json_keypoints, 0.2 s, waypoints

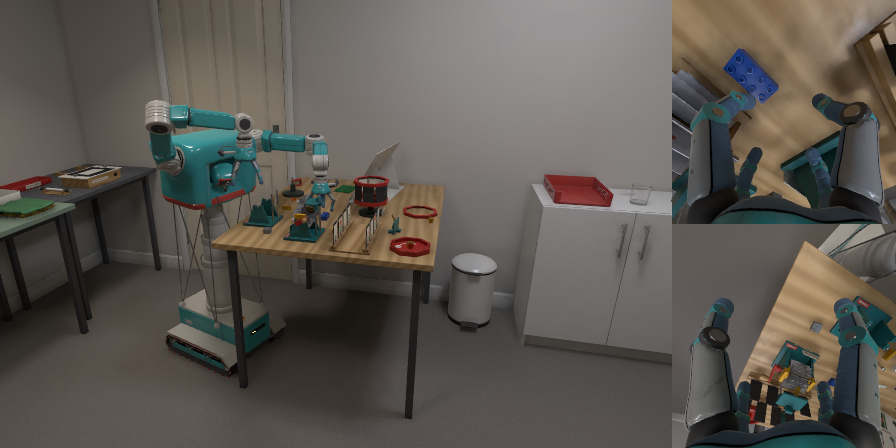R 436 -209 272, -1 0 -100, 0 100 0, 126, tips 0 -73 123, 72 0 123, 0 72 123, -72 0 123. L 537 152 68, 0 1 -100, 93 37 0, 82, tips 0 48 123, 47 0 123, 0 -47 123, -47 0 123. Base. Camera 1644 -1484 714, -50 80 -34, 85 53 0
{"right": {"points": [437.0, -208.8, 392.4, 436.1, -282.2, 272.6, 436.4, -136.1, 272.2], "thumb": [0.0, -72.6, 123.2], "index": [72.4, 0.0, 123.3], "middle": [0.0, 72.4, 123.3], "ring": [-72.4, 0.0, 123.3]}, "left": {"points": [537.6, 150.8, 187.5, 584.6, 170.5, 67.6, 490.4, 132.7, 67.4], "thumb": [0.0, 47.6, 123.4], "index": [47.4, 0.0, 123.1], "middle": [0.0, -47.4, 123.2], "ring": [-47.2, 0.0, 123.1]}, "base": [0.0, 0.0, 0.000]}

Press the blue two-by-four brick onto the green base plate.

{"right": {"points": [436.8, -209.2, 392.4, 435.9, -282.5, 272.5, 436.3, -136.4, 272.2], "thumb": [0.0, -72.5, 123.2], "index": [72.3, 0.0, 123.3], "middle": [0.0, 72.3, 123.3], "ring": [-72.3, 0.0, 123.3]}, "left": {"points": [537.2, 151.3, 173.9, 584.7, 170.8, 54.1, 490.2, 133.0, 53.7], "thumb": [0.0, 47.4, 123.4], "middle": [0.0, -47.7, 123.2], "ring": [-47.5, 0.0, 123.1]}, "base": [0.1, 0.0, 0.000]}
